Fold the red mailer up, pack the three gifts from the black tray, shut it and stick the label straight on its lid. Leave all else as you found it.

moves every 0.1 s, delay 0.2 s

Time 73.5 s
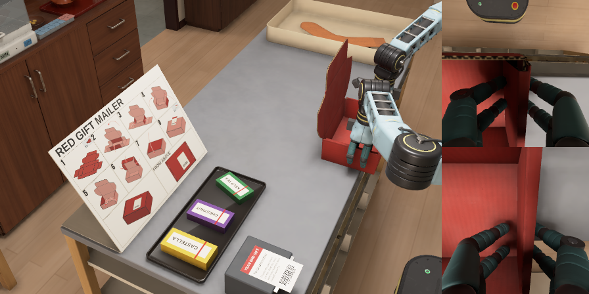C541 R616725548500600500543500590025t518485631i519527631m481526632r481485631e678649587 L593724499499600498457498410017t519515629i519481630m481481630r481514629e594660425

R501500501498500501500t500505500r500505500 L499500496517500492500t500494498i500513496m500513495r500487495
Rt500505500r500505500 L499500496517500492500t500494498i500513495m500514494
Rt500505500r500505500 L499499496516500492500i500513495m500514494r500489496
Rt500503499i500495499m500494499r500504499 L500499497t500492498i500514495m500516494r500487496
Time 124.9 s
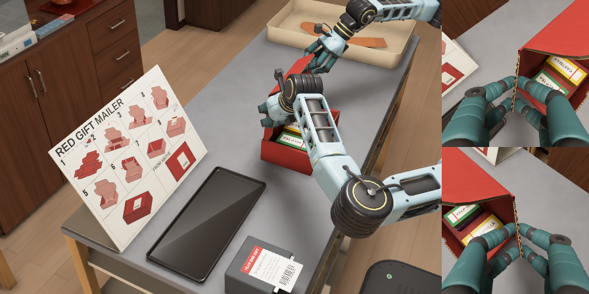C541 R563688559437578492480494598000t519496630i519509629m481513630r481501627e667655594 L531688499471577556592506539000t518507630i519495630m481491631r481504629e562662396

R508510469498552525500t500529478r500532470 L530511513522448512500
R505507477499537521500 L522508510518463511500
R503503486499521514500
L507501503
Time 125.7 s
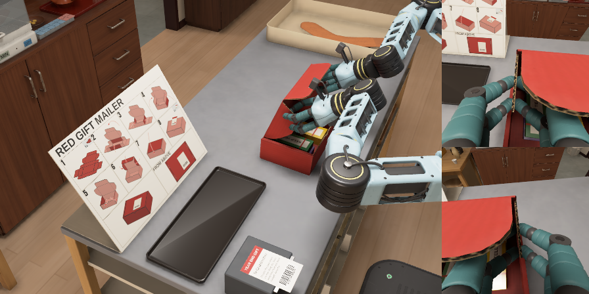C541 R568691548430557543554503584000t519497630i519509629m481512630r481500627e649651587 L543691502424556534539498592000t518506630i519494630m481492631r481504629e557663412

hold
hold
B493500500
B480500500
B465500500
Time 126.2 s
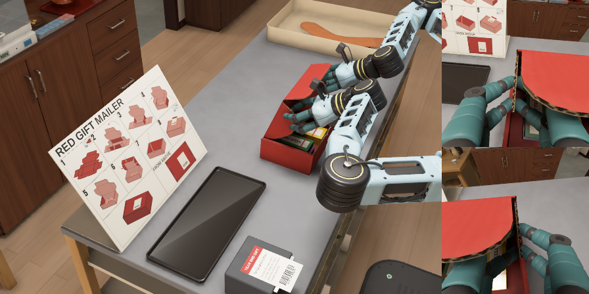C541 R568691548430557543554503584000t519497630i519509629m481512630r481500627e649651587 L543691502424556533539497592000t518506630i519494630m481492631r481504629e557663413

B454500499
R504496496501500501500 B447500499
B445501499
B450501500
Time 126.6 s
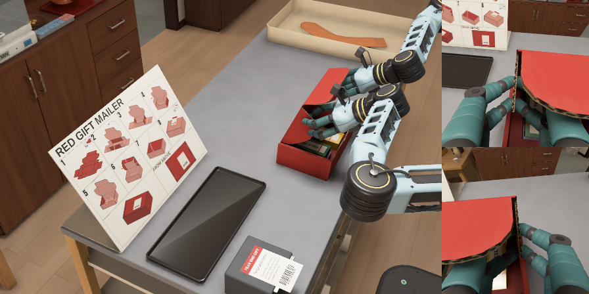C541 R583691540429556543554503584000t519497630i519509629m481512630r481500627e661651581 L558691495424556534539497592000t518506630i519494630m481492631r481504629e569663407

B461500500
R497501500 Lt500471480i500540463m500543460r500463468 B475500500
B490500500
Rt500528479i500460467
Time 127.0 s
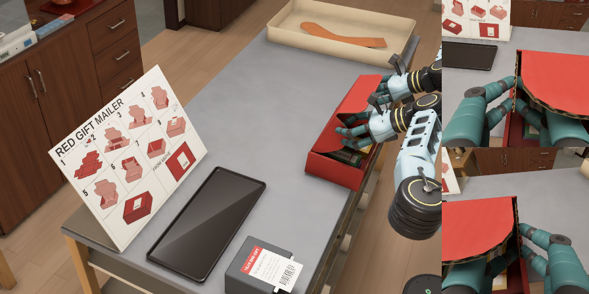C541 R601691530429556544554503584000t519497630i519509629m481512630r481500627e681651570 L577691485424555534539497592000t519506630i519494630m481492631r481504629e590663396

hold
hold
hold
hold
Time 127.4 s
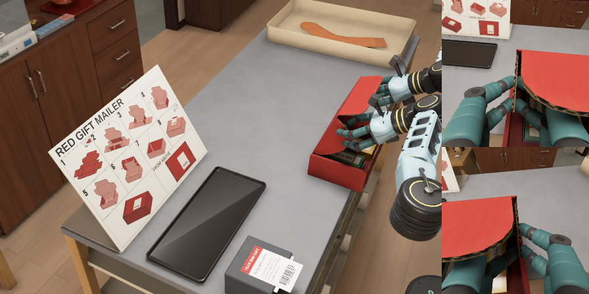C541 R600692531430557543554503584000t519497630i519509629m481512630r481500627e682652570 L576692485424556534539497592000t519506630i519494630m481492631r481504629e590663396

hold
hold
R500506502505502506500 L501507504502500507500
R500512504509504513500 L501513507506499514500
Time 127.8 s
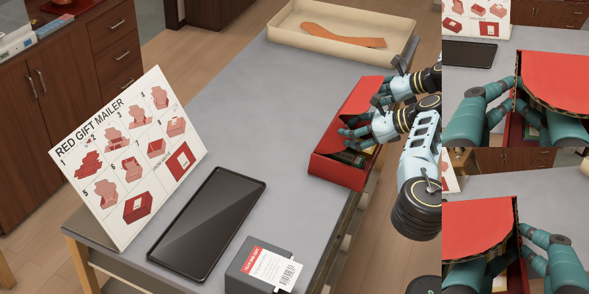C541 R601691531430556544554503584000t519497630i519509629m481512630r481500627e682651570 L576691485424556534539497592000t519506630i519494630m481492631r481504629e590663396

R493518507512506518500e480511490 L495519510509498519500r500464469e498506515
R485521508513507521500e472506484 L489522514511498521500e500476526
R478521510514507520500e466498477 L482523515510499521500e506440543
R475521510515505519500e461483466 L477522513509499522500e515422561
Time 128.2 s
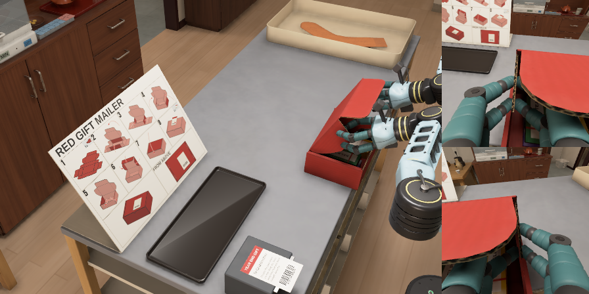C541 R599696533425540553559504581000t519497630i519510629m481512630r481500627e677654568 L575696488416540536537496593000t519506630i519494630m481492631r481504629e590664400

R478518509515502517500t500527480i500459465e460472459 L475519508506500520500t500473481i500542462e525428568
R483515508514500514500e464470456 L477515504504500518500e529446566
R489509506510499509500e475478466 L483509502502500513500e523468548
L490503500501500507500e515484528
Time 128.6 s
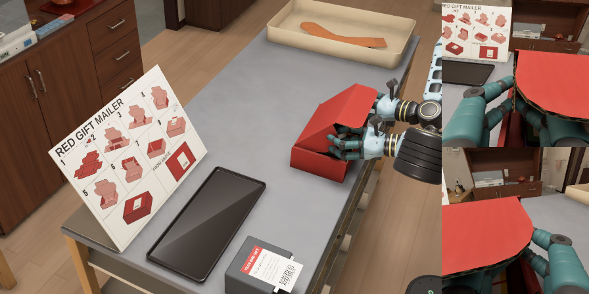C541 R592702536422517560561505579000t519498629i519510630m481511630r481500627e666648557 L569702492409517539538495592000t519505629i519493630m481492631r481504629e595642419

hold
hold
hold
hold
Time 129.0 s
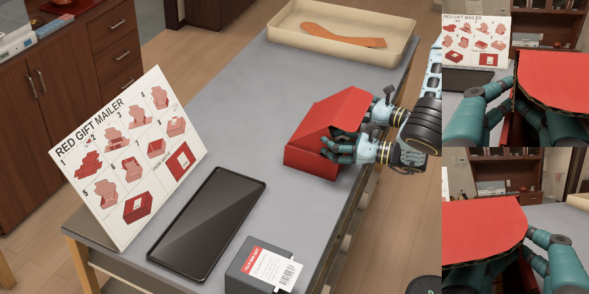C541 R590703537421511560561504579000t519498630i519510630m481511630r481500627e663645552 L566703492409512539539497592000t519505630i519493630m481492631r481504629e598638425

L500499500
hold
L500499500
R500498500i500458464r500533471 L499499500
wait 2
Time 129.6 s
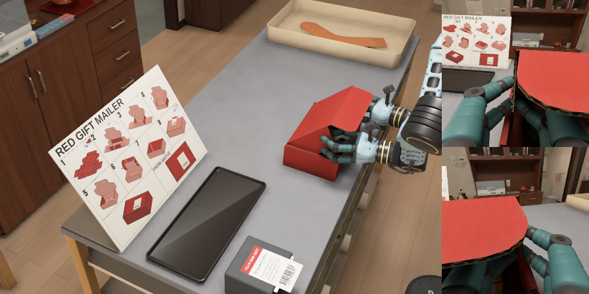C541 R590703537421511560561503579000t519498630i519510630m481511630r481500627e662644552 L566703492409512539539497592000t519505630i519493630m481492631r481504629e598638425

L500499500
Li500542461m500543459r500464470
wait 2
Rt500514491i500475485m500476486r500519487
Rt500499500i500499500m500501500r500501500
Rt500498500i500502500m500502500r500498500
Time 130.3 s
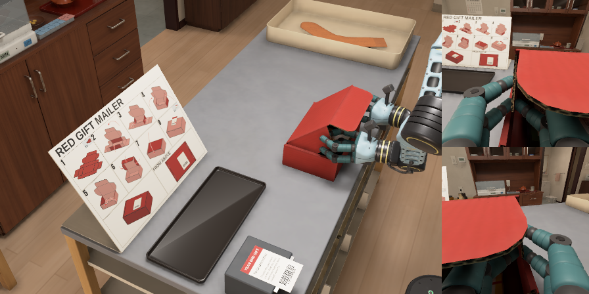C541 R590703538421511560561503579000t519498630i519510630m481511630r481500627e663644552 L566703492409512539539497592000t519505630i519494630m481492631r481504629e598638425

Rt500497500i500504500m500503500r500496500
Rt500488500i500509500m500507500r500488501
Rt500486501i500510500m500509500r500486503
Rt500490501i500507501m500508500r500488503
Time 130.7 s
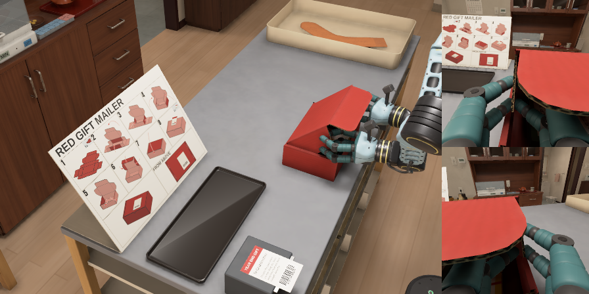C541 R590703538421511560561503579004t519494630i519514630m481516631r481497627e663644552 L566703492409512539539497592000t519505630i519494630m481492631r481504629e598638425

Ri500500501m500501500
R507499497500501500500i500497500m500495500r500496501
R516499494500502500500
R525499490500504500500i500498500e496499495
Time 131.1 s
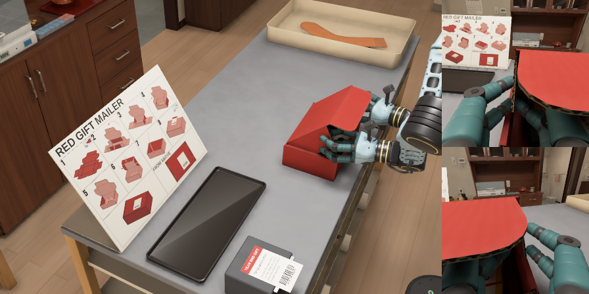C541 R590703537421511560561503579022t519483631i519521631m481523631r481484630e662644552 L566703492409512539539497592000t519505630i519494630m481492631r481504629e598638425

R531499487500505500500e493495489
R532499489500506500500e492491485
R530499495501506500500e494489485
R528499508501506500500e499484488
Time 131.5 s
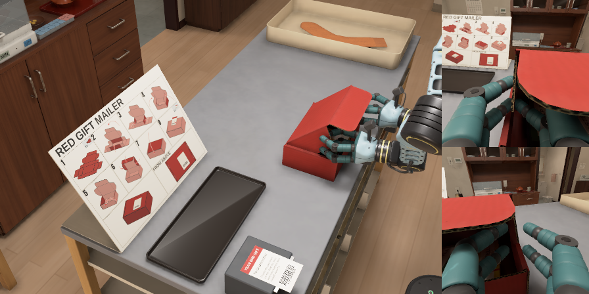C541 R597703535423511563564503577020t519482631i519518631m481518631r481483631e662644551 L566703492409512539539497592000t519505630i519494630m481492631r481504629e598638425

R527497524501506500500e507478494 Li500542460m500543458r500464471
R523497530500506500500e511481500
R515497523
hold
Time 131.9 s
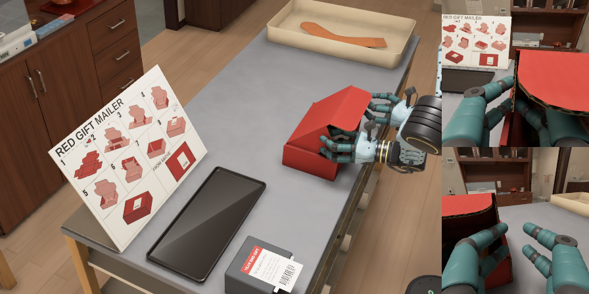C541 R607702539427510568568503573020t519482631i519518631m481518631r481483631e662637547 L566703492409512539539497592000t519506630i519494630m481492630r481504629e598638425

R503499504
hold
hold
hold
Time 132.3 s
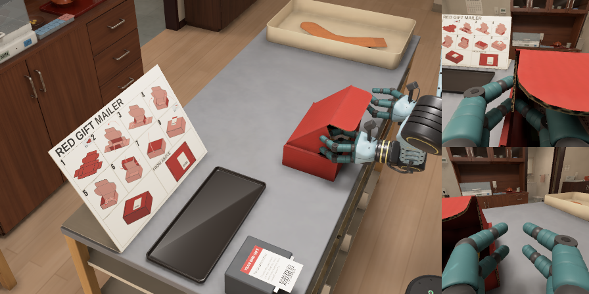C541 R609702542429511570570503571020t519482631i519518631m481518631r481483631e664635548 L566703492409512539539497592000t519506630i519494630m481492630r481504629e598638425

R500479517487502500500t500488500i500512500m500512500r500487500
R497457530473504499500t500481500i500518500m500518500r500481500
R488437528459508499500t500484500r500483500
R478428512450511499500e577485538
R467431485445515498500
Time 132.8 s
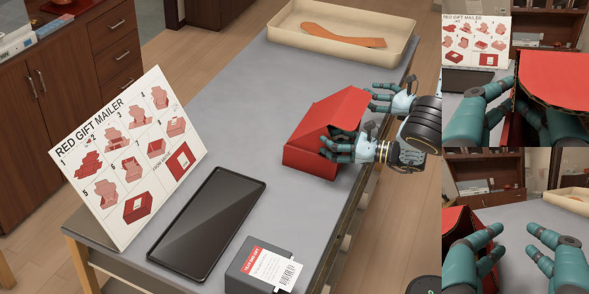C541 R608698547431519570572510569038t519472631i519527631m481526631r481474631e672631553 L565703492409512539539497592000t519506630i519494630m481492630r481504629e598638425

R459441463443519496500
R454461445443524494500
R452480433444528491500
R449497423447532487500 Lt500473482r500465472
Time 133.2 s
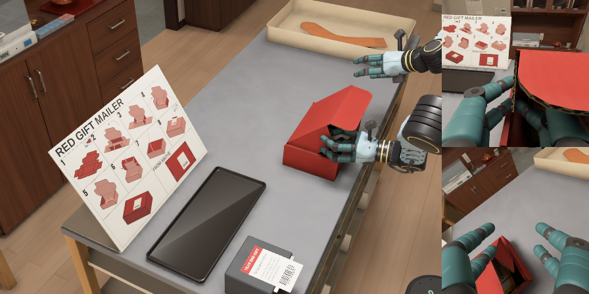C541 R600678547443558559582539541055t519464631i519536631m481535631r481464631e688626560 L566703492408512539538497592000t519506630i519494630m481492630r481504629e598638425

R449510419451534483500
R459522432459533482500
R473530451467529483500
R488529473479520488500
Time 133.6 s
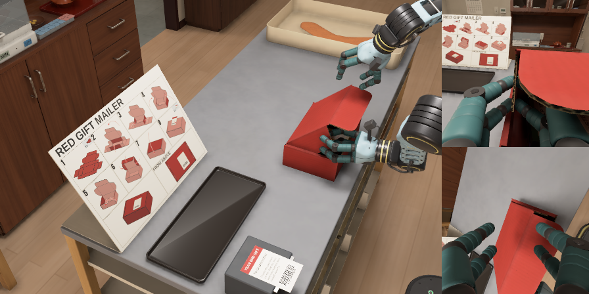C541 R584674525469590529592536486056t519464631i519536631m481536631r481464631e668629547 L566703492409512539539497592000t519506630i519494630m481492630r481504629e598638425

R497524487
R500514495
hold
hold
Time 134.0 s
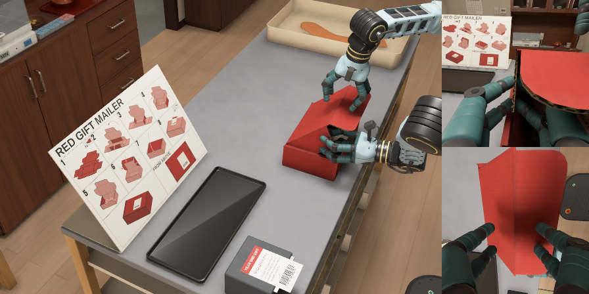C541 R577682512488599507589513456056t519464631i519536631m481536631r481464631e655638535 L566703492409512539539497592000t519506630i519494630m481492630r481504629e598638425

R502501500500500500500
hold
hold
Rm500501500
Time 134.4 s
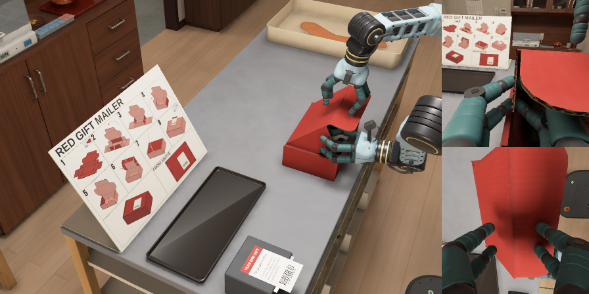C541 R577684512489599506588512454056t519464631i519536631m481536631r481464631e655638535 L566703492408512539538497592000t519506630i519494630m481492630r481504629e598638425

Lm500543457r500465473
hold
R502501500
hold
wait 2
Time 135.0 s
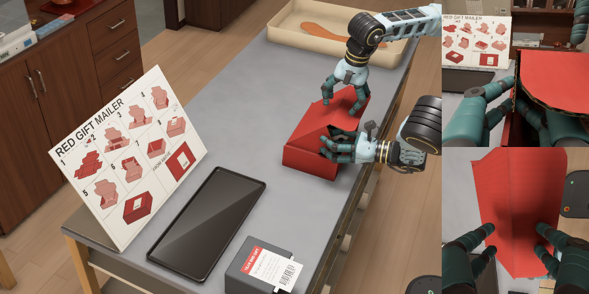C541 R577684512489599506588512454056t519464631i519536631m481536631r481464631e655639536 L566703492408512539538497592000t519506630i519494630m481492630r481504629e598638425

Lt500478487i500535472m500537470r500472481
Rm500501501 Lt500492497i500514493m500515493r500490495
Lt500501500i500499500m500499500r500501500
Lt500503500i500497500m500497500r500503500
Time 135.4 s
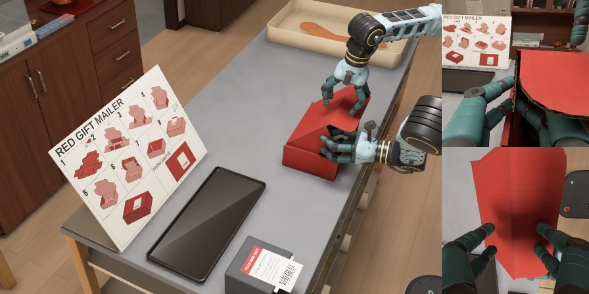C541 R577685512489599506588512454056t519464631i519536631m481536631r481464631e655639536 L566703492408512539538497592000t519507630i519494630m481492631r481505630e598638425

Rm500501500 Lt500505500i500495500m500495500r500505500
Lt500509500i500491500m500493500r500511501
Lm500492499r500509501
Li500495500m500496500
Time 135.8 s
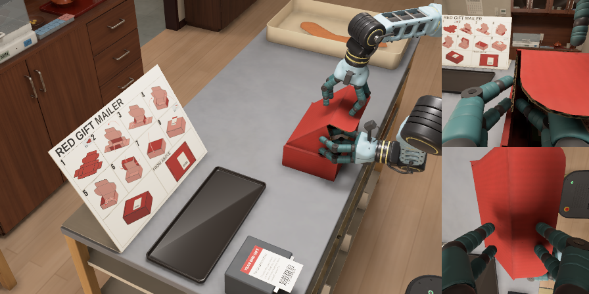C541 R577685512489599506588512454056t519464631i519536631m481536631r481464631e655639536 L566703492408511539539497592008t519512631i519488631m481487631r481510630e598638425

L503500499m500499500
L510500495500498500500
L518499490500495500500r500501500
L526499487500492500500
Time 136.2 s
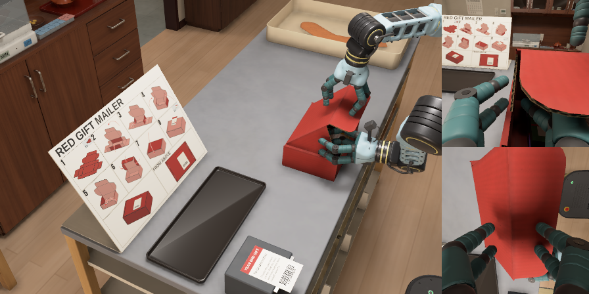C541 R577685512489599506588512454056t519464631i519536631m481536631r481464631e655639536 L566703492408511538538497592018t519517631i519483631m481483631r481516631e598638426

L529499484500491501500
L525500482500490501500
L517500478500490501500e504501510
L502498470500489500500e505492502
